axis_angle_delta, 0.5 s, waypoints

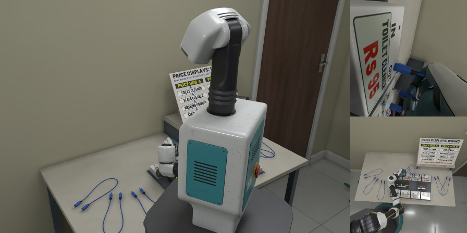R 357 -574 62, -33 -81 -47, 93 -38 -1, 0, tips 17 36 106, 18 56 108, 6 45 62, -10 43 55, -22 42 51. Base. Camera -216 695 899, 38 -82 -42, -90 -43 2

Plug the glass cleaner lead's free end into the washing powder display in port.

position: -0.1 0.0 0.8; rotation: 0.18 0.98 -0.08 0.3; gripper: 0.0; thumb: 0.2 0.6 -0.3; index: 0.2 -0.7 -0.4; middle: 0.0 -0.1 0.1; ring: 0.0 0.0 0.0; little: 0.0 0.0 0.0
base: 0.0 0.0 0.0
